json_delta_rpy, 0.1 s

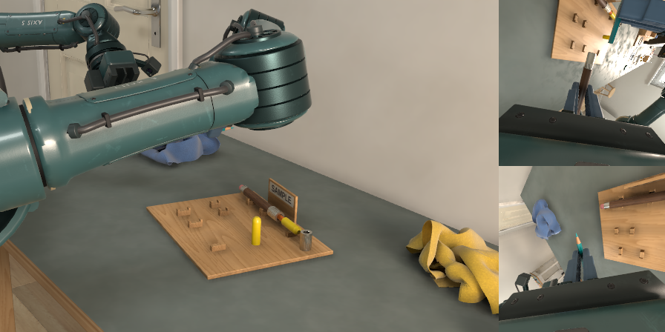R 506 135 921, -1 61 -79, -4 -79 -61, 7. L 381 179 914, 0 -70 -71, 0 -71 70, 13. Base. Camera 3 -805 1226, 49 81 -33, 86 -51 3

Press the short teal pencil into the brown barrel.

{"right": {"position": {"x": -1.2, "y": 8.7, "z": -1.4}, "rotation": {"roll": 1.6, "pitch": -0.3, "yaw": 0.2}, "grip": 0.00}, "left": {"grip": 0.00}}
